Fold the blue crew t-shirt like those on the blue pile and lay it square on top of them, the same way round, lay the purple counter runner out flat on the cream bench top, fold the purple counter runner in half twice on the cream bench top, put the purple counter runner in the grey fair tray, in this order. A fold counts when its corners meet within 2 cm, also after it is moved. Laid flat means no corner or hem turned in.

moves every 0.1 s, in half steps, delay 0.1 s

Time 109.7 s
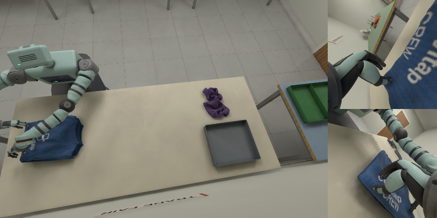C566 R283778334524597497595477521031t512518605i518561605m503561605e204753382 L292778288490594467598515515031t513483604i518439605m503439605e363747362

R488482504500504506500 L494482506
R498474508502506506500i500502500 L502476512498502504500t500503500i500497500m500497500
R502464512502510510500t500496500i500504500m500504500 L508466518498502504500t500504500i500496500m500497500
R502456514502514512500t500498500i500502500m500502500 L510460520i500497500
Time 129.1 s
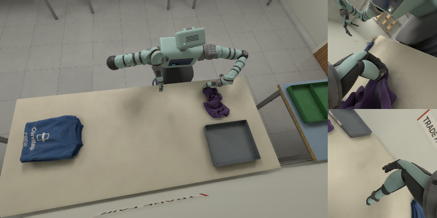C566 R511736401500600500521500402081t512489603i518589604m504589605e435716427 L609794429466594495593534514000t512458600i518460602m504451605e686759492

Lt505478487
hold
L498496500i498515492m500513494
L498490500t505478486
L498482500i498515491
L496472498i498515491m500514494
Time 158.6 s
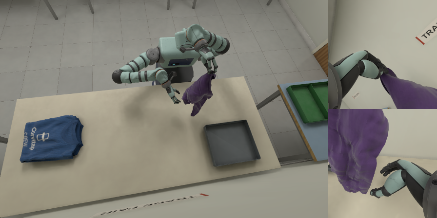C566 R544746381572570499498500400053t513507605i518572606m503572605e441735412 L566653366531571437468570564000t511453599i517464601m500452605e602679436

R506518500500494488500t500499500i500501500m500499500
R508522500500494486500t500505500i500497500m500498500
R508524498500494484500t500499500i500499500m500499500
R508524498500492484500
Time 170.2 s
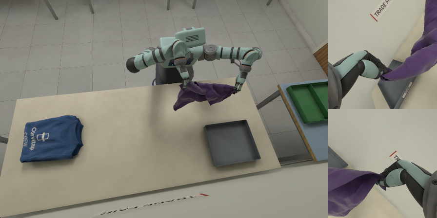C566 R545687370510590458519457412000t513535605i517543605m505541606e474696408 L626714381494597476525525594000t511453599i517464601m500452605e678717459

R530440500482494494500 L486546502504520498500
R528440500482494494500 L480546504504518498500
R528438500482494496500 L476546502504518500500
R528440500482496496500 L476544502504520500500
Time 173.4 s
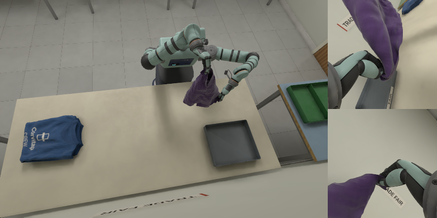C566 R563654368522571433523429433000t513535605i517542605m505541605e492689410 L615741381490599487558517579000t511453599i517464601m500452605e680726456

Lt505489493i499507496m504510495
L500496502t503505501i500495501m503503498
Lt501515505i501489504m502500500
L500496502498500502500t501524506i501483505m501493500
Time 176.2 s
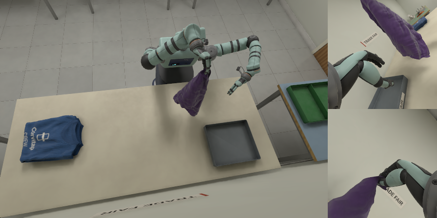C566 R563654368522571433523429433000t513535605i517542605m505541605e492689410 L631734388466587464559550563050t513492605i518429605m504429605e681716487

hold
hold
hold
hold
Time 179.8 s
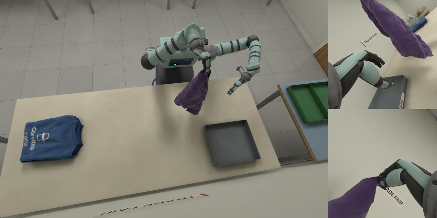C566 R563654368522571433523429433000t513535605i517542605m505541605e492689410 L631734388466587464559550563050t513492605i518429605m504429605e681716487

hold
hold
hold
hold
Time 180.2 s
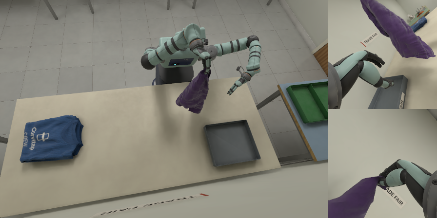C566 R563654368522571433523429433000t513535605i517542605m505541605e492689410 L631734388466587464559550563050t513492605i518429605m504429605e681716487

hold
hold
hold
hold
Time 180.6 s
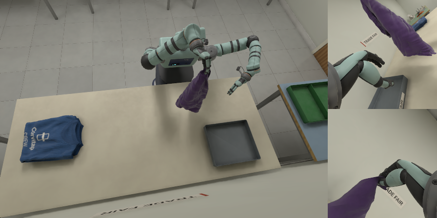C566 R563654368522571433523429433000t513535605i517542605m505541605e492689410 L631734388466587464559550563050t513492605i518429605m504429605e681716487

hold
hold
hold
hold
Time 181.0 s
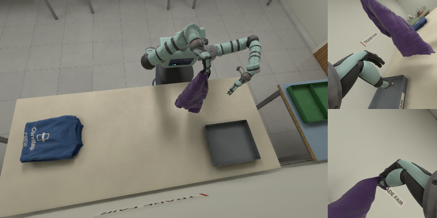C566 R563654368522571433523429433000t513535605i517542605m505541605e492689410 L631734388466587464559550563050t513492605i518429605m504429605e681716487

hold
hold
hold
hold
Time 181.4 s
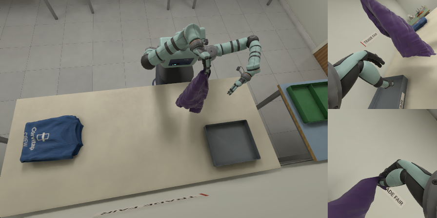C566 R563654368522571433523429433000t513535605i517542605m505541605e492689410 L631734388466587464559550563050t513492605i518429605m504429605e681716487

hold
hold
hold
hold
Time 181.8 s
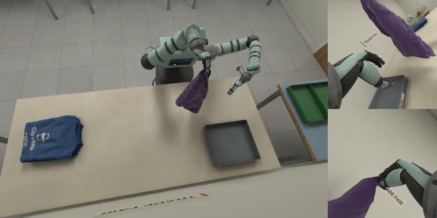C566 R563654368522571433523429433000t513535605i517542605m505541605e492689410 L631734388466587464559550563050t513492605i518429605m504429605e681716487

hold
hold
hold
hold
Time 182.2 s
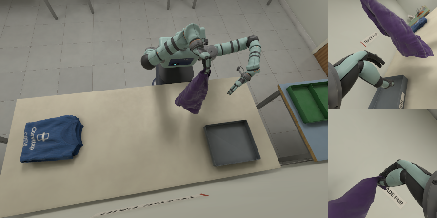C566 R563654368522571433523429433000t513535605i517542605m505541605e492689410 L631734388466587464559550563050t513492605i518429605m504429605e681716487

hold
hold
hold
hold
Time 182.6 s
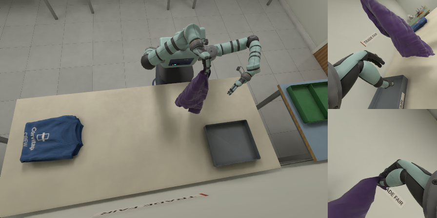C566 R563654368522571433523429433000t513535605i517542605m505541605e492689410 L631734388466587464559550563050t513492605i518429605m504429605e681716487

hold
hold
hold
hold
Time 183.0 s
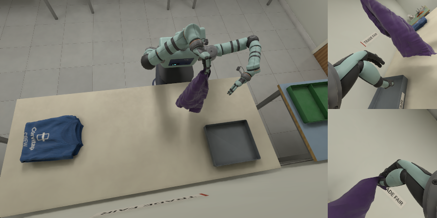C566 R563654368522571433523429433000t513535605i517542605m505541605e492689410 L631734388466587464559550563050t513492605i518429605m504429605e681716487

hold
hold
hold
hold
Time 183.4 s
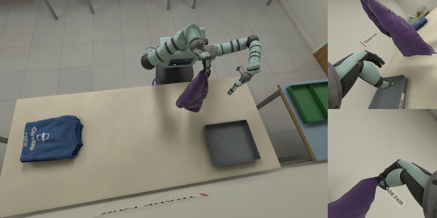C566 R563654368522571433523429433000t513535605i517542605m505541605e492689410 L631734388466587464559550563050t513492605i518429605m504429605e681716487

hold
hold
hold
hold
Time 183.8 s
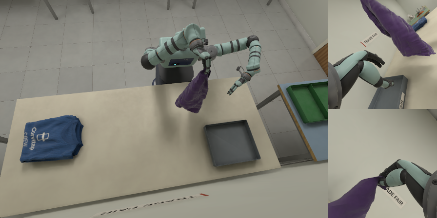C566 R563654368522571433523429433000t513535605i517542605m505541605e492689410 L631734388466587464559550563050t513492605i518429605m504429605e681716487

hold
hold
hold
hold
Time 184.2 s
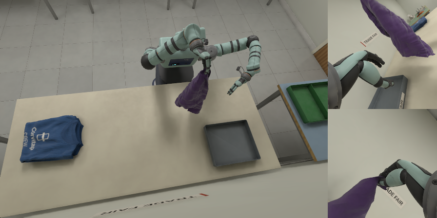C566 R563654368522571433523429433000t513535605i517542605m505541605e492689410 L631734388466587464559550563050t513492605i518429605m504429605e681716487

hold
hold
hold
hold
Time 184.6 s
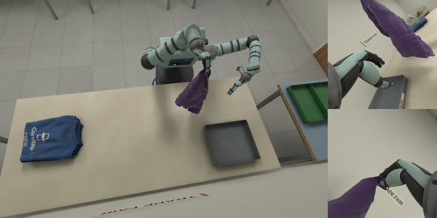C566 R563654368522571433523429433000t513535605i517542605m505541605e492689410 L631734388466587464559550563050t513492605i518429605m504429605e681716487

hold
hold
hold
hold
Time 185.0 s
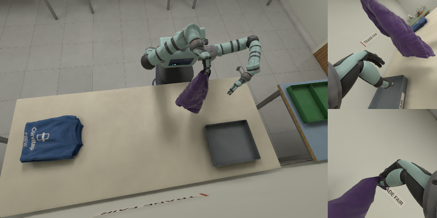C566 R563654368522571433523429433000t513535605i517542605m505541605e492689410 L631734388466587464559550563050t513492605i518429605m504429605e681716487

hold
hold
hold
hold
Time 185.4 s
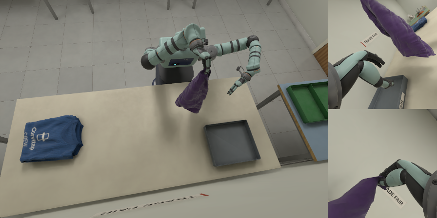C566 R563654368522571433523429433000t513535605i517542605m505541605e492689410 L631734388466587464559550563050t513492605i518429605m504429605e681716487

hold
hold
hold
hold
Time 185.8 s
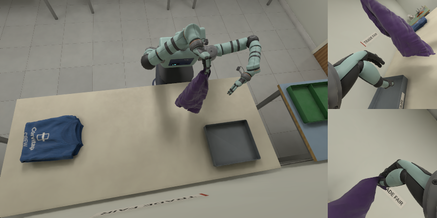C566 R563654368522571433523429433000t513535605i517542605m505541605e492689410 L631734388466587464559550563050t513492605i518429605m504429605e681716487

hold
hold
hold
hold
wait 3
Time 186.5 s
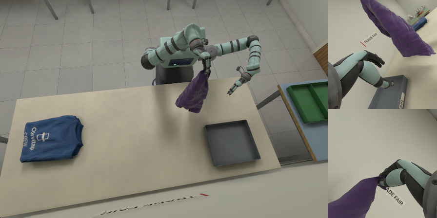C566 R563654368522571433523429433000t513535605i517542605m505541605e492689410 L631734388466587464559550563050t513492605i518429605m504429605e681716487

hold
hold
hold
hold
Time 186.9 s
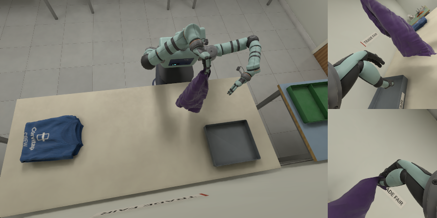C566 R563654368522571433523429433000t513535605i517542605m505541605e492689410 L631734388466587464559550563050t513492605i518429605m504429605e681716487

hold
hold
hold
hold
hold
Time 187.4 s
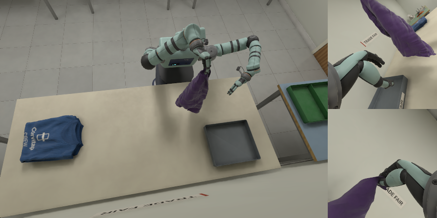C566 R563654368522571433523429433000t513535605i517542605m505541605e492689410 L631734388466587464559550563050t513492605i518429605m504429605e681716487

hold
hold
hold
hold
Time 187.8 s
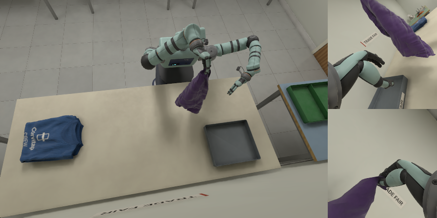C566 R563654368522571433523429433000t513535605i517542605m505541605e492689410 L631734388466587464559550563050t513492605i518429605m504429605e681716487

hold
R496498504500498500500
R494498504500494500500
R494496504500492500500
R494496504500490498500
R494498504500488498500
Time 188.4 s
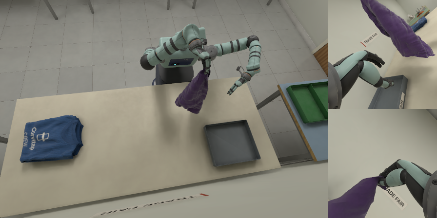C566 R563654368526571434526429434000t513535605i517542605m505541605e491690409 L631734388466587464559550563050t513492605i518429605m504429605e681716487

R492498506500486500500
R492498506500484500500
R492498506500482500500
R492496506500480500500
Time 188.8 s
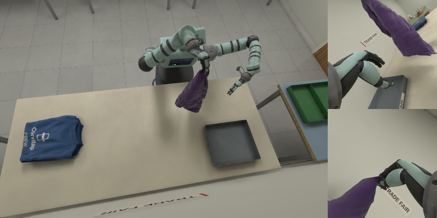C566 R562654369533571437533429437000t513535605i517542605m505541606e487693407 L631734388466587464559550563050t513492605i518429605m504429605e681716487

R492498506500478500500
R490498506500476500500
R488498506500474500500
R488496506500474500500
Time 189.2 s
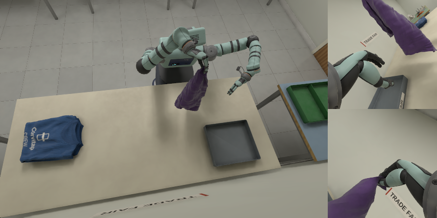C566 R561654370543571444543429444000t513535605i517542605m505541606e484697405 L631734388466587464559550563050t513492605i518429605m504429605e681716487

R490496508500472498500
R490498508500472498500
R490498506500472500500
R490498506500472500500
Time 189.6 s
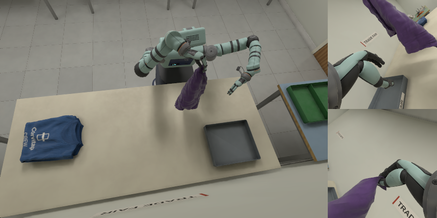C566 R560654371554571454554429454000t513535605i517542605m505541606e482701402 L631734388466587464559550563050t513492605i518429605m504429605e681716487

R490498506500472500500
R490498506500472500500
R492498506500472500500
R492498506500472500500
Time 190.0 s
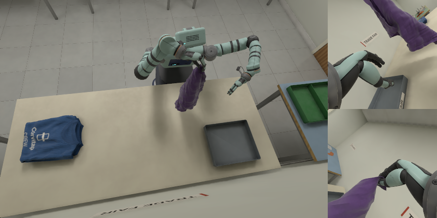C566 R558654372562571467563429467000t513535605i517542605m505541605e483704400 L631734388466587464559550563050t513492605i518429605m504429605e681716487

R490498506500472500500
R490498506500472500500
R490498506500472500500
R492498506500472500500
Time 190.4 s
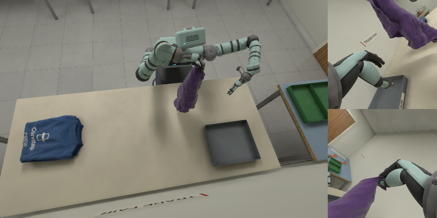C566 R557655373568571481568429481000t513535605i517542605m505541605e485706399 L631734388466587464559550563050t513492605i518429605m504429605e681716487

R492498506500472500500
R492498506500472500500
R492498506500472500500
R492498506500474500500
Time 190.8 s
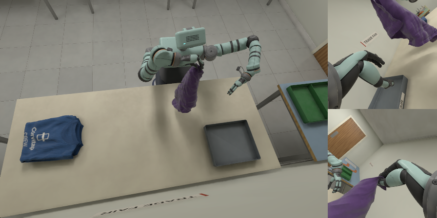C566 R556655375571571496571429496000t513535605i517542605m505541605e490705399 L631734388466587464559550563050t513492605i518429605m504429605e681716487

R492498506500474500500
R492498508500476500500
R494498506500478500500
R494498504500480500500
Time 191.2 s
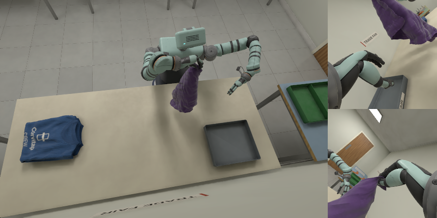C566 R555655376570571510570429510000t513535605i517542605m505541605e494702401 L631734388466587464559550563050t513492605i518429605m504429605e681716488

R494498506500482500500
R494498506500484500500
R494498506500486500500
R494498506500488500500
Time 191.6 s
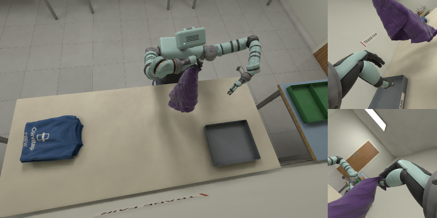C566 R554655376568570520568429519000t513535605i517542605m505541605e498697403 L631734388466587464559550563050t513492605i518429605m504429605e681716488

R494498504500490500500
R494498504500492502500
R496500508500494502500e520466530
R498500510e510488512
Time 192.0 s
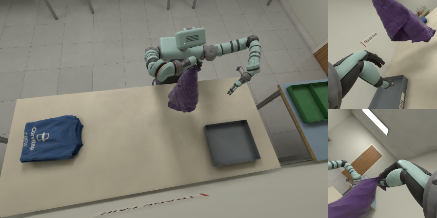C566 R553655377566571525566429524000t513535605i517542605m505541605e502690410 L631734388466587464559550563050t513492605i518429605m504429605e681716487

Re502498502
hold
hold
hold
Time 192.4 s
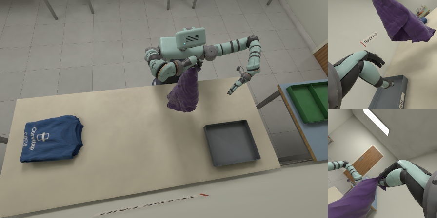C566 R554655377566571525567430525000t513535605i517542605m505541605e502689410 L631734388466587464559550563050t513492605i518429605m504429605e681716487

hold
hold
hold
hold
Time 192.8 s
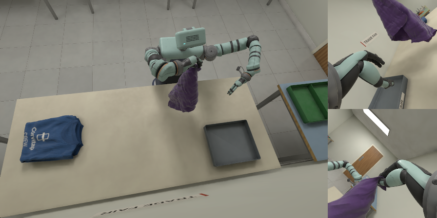C566 R554655377566571525567430525000t513535605i517542605m505541605e502689410 L631734388466587464559550563050t513492605i518429605m504429605e681716487

hold
hold
hold
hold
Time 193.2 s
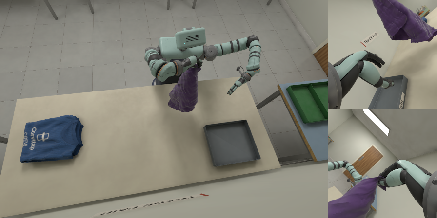C566 R554655377566571525567430524000t513535605i517542605m505541605e502689410 L631734388466587464559550563050t513492605i518429605m504429605e681716487

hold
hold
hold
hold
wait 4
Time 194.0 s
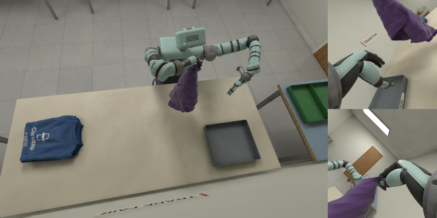C566 R554655377566571525567430524000t513535605i517542605m505541605e502689410 L631734388466587464559550563050t513492605i518429605m504429605e681716487

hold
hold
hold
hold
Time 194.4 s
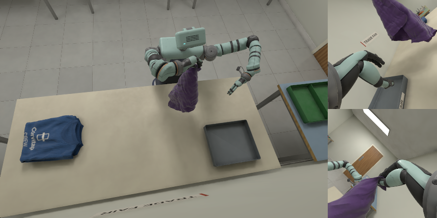C566 R554655377566571525567430524000t513535605i517542605m505541605e502689410 L631734388466587464559550563050t513492605i518429605m504429605e681716487

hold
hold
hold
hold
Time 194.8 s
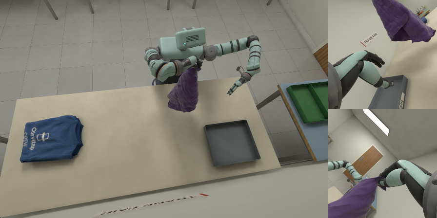C566 R554655377566571525567430524000t513535605i517542605m505541605e502689410 L631734388466587464559550563050t513492605i518429605m504429605e681716487

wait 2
R496502504 L498494504
Re498522480 L498488504
Re494530470 L498482504e502488496
Re494524474 L498478504e502482496
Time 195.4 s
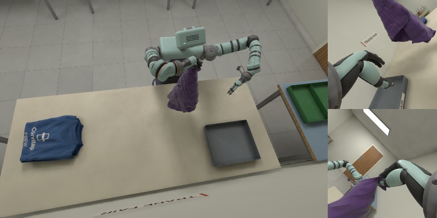C566 R554655377566571525567430525000t513535605i517542605m505541605e502691408 L631732389466587464559550563050t513492605i518429605m504429605e681716488

R496502504500498498500e494518480 L498474504e502478496
Re494514484 L498470504498500500500e502476494
R498502502e494510488 L498466504e504474492
Re494506492 L498462502e504472492
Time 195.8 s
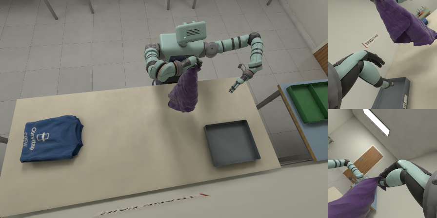C566 R554655377566571525566429525000t513535605i517542605m505541605e500696403 L631726389466586463559551563050t513492605i518429605m504429605e681709488

Re494502494 L496460502e504470490
Re494500498 L498460502e504470492
Re496498500 L498458502e504472490
Re496496502 L498456502e504474490
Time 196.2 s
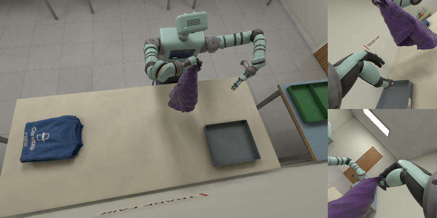C566 R554655377566570525566429525000t513535605i517542605m505541605e498697402 L631717389466586463559550563050t513492605i518429605m504429605e682702488

Re496494504 L498456502e504476490
Re496492506 L498458502e504478490
R496498504e496490506 L498458502e504478490
Re496490508 L498460502e502476490
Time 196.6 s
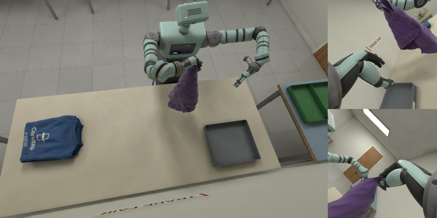C566 R554655377566570525566429525000t513535605i517542605m505541605e497696403 L631708389466586463559550563050t513492605i518429605m504429605e682696487

Re498488508 L498462502e502478490
R498498502e498488510 L498464502e502480488
Re498488510 L498468500e502484488
R496498502e498490508 L498472500e500492488
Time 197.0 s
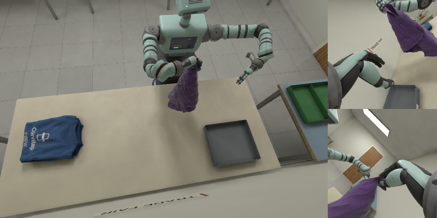C566 R554655377566570525566429525000t513535605i517542605m505541605e496694405 L631700389466586463559550563050t513492605i518429605m504429605e683690486

Re500490506 L496476502e500498488
R498496502 L498482502
R498494504e500492504 L498486502e500506488
L498490502e500514486
